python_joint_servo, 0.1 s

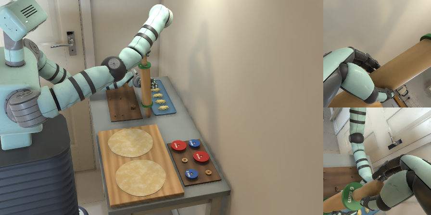R joints 108 14 -35 33 147 -131 -23, 527 58 350, 9 3 -100, -52 86 -2, 39, tips 13 14 105, 18 65 105, 3 65 106. L joints 40 17 -5 69 144 -78 32, 547 70 179, -42 -87 26, -91 42 -7, 39, tips 15 -13 105, 18 -64 105, 3 -64 106. Torso joints 261. Base. Camera 140 -1233 979, 29 78 -56, 94 -33 3
right.servo_j([1.883, 0.239, -0.618, 0.581, 2.570, -2.288, -0.405])
right.gripper.move(0.039)
right.move_thumb(0.013, 0.014, 0.105)
right.move_index(0.018, 0.065, 0.105)
right.move_middle(0.003, 0.065, 0.106)
left.servo_j([0.694, 0.304, -0.095, 1.202, 2.510, -1.354, 0.564])
left.gripper.move(0.039)
left.move_thumb(0.015, -0.013, 0.105)
left.move_index(0.018, -0.064, 0.105)
left.move_middle(0.003, -0.064, 0.106)
torso.move(0.261)
base.move(0.000, 0.000, 0.000)

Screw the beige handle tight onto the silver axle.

right.servo_j([1.885, 0.238, -0.618, 0.576, 2.569, -2.289, -0.407])
right.gripper.move(0.033)
right.move_thumb(0.013, 0.019, 0.105)
right.move_index(0.018, 0.062, 0.105)
right.move_middle(0.003, 0.061, 0.106)
left.servo_j([0.694, 0.306, -0.097, 1.199, 2.508, -1.354, 0.565])
left.gripper.move(0.024)
left.move_thumb(0.015, -0.038, 0.098)
left.move_index(0.017, -0.050, 0.102)
left.move_middle(0.003, -0.055, 0.103)
